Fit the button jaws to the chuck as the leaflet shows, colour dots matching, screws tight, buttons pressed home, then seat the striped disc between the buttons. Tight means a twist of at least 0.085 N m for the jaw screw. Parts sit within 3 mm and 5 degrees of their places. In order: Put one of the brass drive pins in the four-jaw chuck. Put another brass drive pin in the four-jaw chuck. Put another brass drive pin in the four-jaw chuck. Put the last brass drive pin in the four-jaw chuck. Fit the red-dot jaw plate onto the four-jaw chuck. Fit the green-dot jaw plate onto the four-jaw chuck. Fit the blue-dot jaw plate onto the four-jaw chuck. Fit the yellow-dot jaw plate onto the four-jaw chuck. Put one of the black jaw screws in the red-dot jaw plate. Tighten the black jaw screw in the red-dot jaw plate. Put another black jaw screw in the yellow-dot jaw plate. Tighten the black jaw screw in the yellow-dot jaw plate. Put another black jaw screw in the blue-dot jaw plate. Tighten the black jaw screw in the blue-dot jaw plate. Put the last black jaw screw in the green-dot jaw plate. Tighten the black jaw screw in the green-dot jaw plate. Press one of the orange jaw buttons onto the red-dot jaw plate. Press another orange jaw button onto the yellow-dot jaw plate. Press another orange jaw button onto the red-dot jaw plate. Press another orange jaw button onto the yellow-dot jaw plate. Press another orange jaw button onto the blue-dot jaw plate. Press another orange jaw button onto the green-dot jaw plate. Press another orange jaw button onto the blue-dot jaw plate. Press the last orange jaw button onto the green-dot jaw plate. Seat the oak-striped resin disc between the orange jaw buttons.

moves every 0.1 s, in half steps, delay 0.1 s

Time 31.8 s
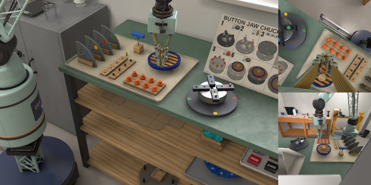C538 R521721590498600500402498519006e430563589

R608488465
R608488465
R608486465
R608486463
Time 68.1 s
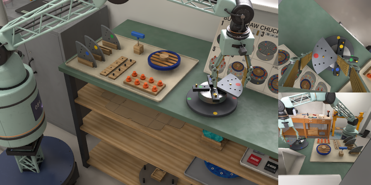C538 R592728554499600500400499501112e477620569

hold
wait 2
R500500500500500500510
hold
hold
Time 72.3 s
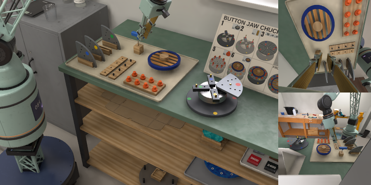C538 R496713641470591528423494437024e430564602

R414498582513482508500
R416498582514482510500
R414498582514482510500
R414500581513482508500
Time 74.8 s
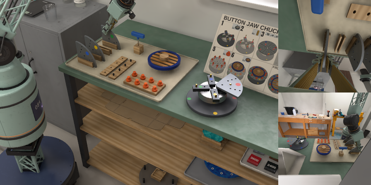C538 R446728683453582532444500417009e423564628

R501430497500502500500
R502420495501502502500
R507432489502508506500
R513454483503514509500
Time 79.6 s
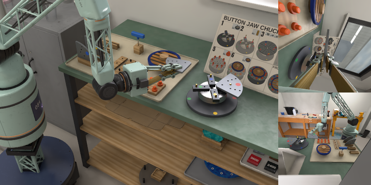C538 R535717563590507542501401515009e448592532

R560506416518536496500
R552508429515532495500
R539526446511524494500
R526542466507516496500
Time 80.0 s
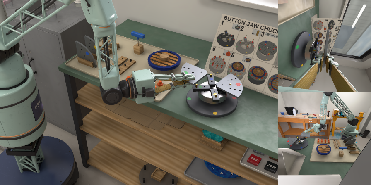C538 R547719547597502522501400503009e454599532

R514546485
R506536498502504499500
R501518502
hold
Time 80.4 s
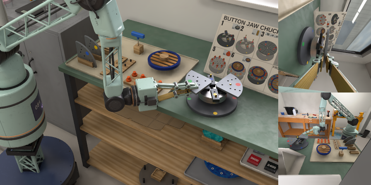C538 R550727543599500517500400501009e460609531

hold
R499500503
R498500501502500499500
R498504501
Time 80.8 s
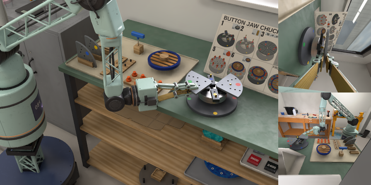C538 R550728543599501517500400501009e461609532

R500508500
R500512500
R498512501
R498512501
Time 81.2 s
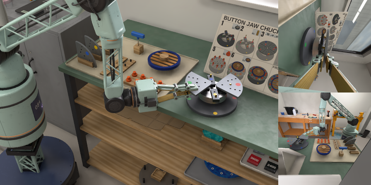C538 R549729543599500517500400500009e462611531

R500510500
R500510500502500499500
R500510500
R500508500
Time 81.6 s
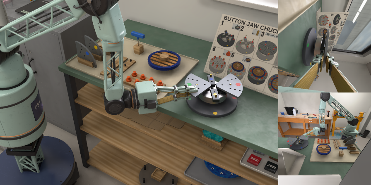C538 R549732544599500517500400500009e463613530

R500504500
hold
hold
R500500500500500500515
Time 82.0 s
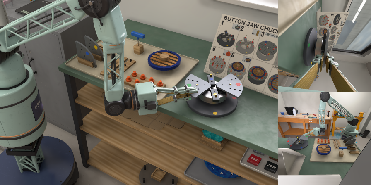C538 R549733544599500517500400500009e464615530

hold
hold
hold
hold
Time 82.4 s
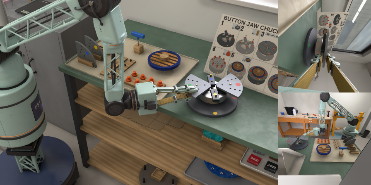C538 R549733544599499517499400500023e464615530

hold
R496500499
R478500497
R456500494
R428500489499500503500
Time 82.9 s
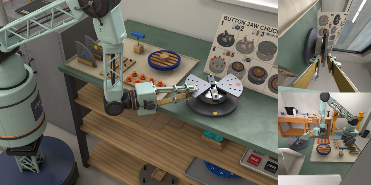C538 R548733543599500517500400500024e463615529

R411500493499498504500
R404496510497490510500
R411494531495484516500
R423490548494480525500
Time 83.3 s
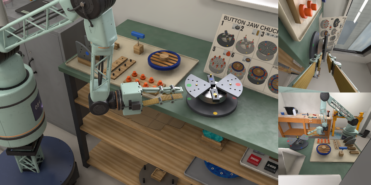C538 R531733542598504518504400501024e458612522

R434490561493476530500
R436490565492474532500
R433490563491474535500
R433490563492474537500
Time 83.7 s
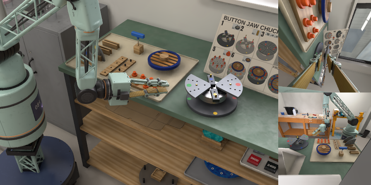C538 R516731553593522529521402507024e445594524

R436490565492474537500
R435490563492474537500
R435490563492474537500
R433488563492474537500
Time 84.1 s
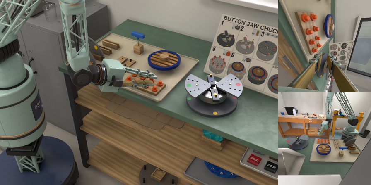C538 R503729566580543541540410517024e430574534

R433490563490474537500
R433490563490476537500
R435490563490476537500
R435490563492476537500
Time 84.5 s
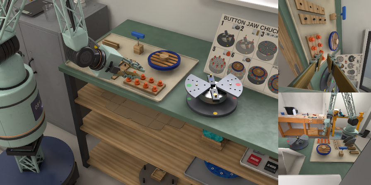C538 R489727578561562549555422530024e415559548

R434488561491474535500
R434488561491476535500
R437490562491476535500
R437490562491476535500
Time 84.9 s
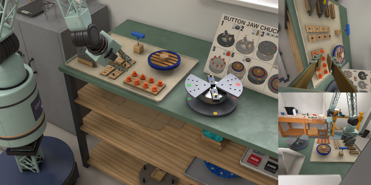C538 R475724591537577552566439544024e404549562

R435490563491476535500
R434490561491476535500
R435492563493476536500
R436490560493476536500
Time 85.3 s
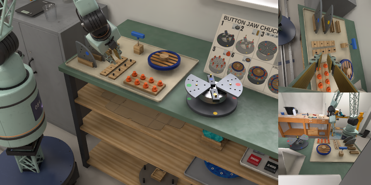C538 R462722603511586550570458558024e398545573

R434490561493476536500
R435488563493476534500
R437490562493476534500
R434488561495476534500
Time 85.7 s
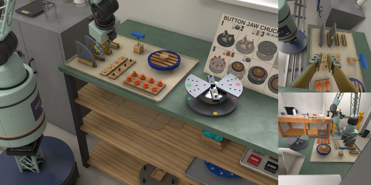C538 R448720615484589543568478570024e399545583

R436494560495478534500
R435508558496482531500
R439528555498486526500
R447544542501492516500
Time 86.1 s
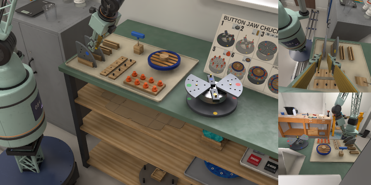C538 R435720627460585534560496580024e405548593

R460550531503496508500
R473542520
R483530512
R491514505
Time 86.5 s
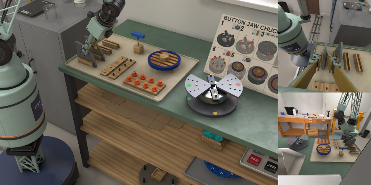C538 R426729634452582531556501583024e414553600

hold
hold
hold
R500500500500500500476
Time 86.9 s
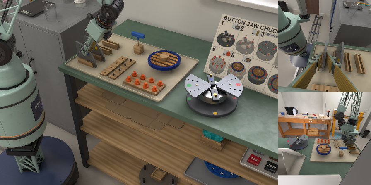C538 R425730635452582532556500583024e416554600

hold
hold
hold
hold
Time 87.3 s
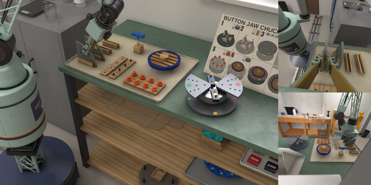C538 R425730635452582532556500583009e416554600

hold
R500496500
R500478500
R502456499
R504430499
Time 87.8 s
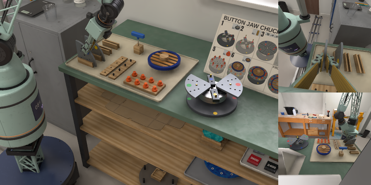C538 R425728635453582532556500583008e414553600

R513420495496498499500
R532432489489492499500
R557458480482486502500
R582486474475482502500
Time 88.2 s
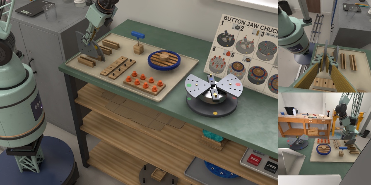C538 R429713633454585526554504584008e401546599

R595502467471480502500
R600508465468480498500
R603508462465478497500
R603506462465478495500
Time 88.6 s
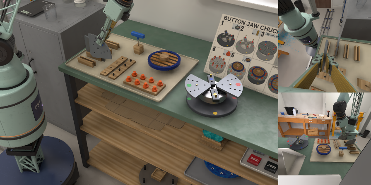C538 R448713626451587502542522588008e410551605

R604508464465478495500
R602508465465476495500
R602508465464476493500
R603506462464476493500
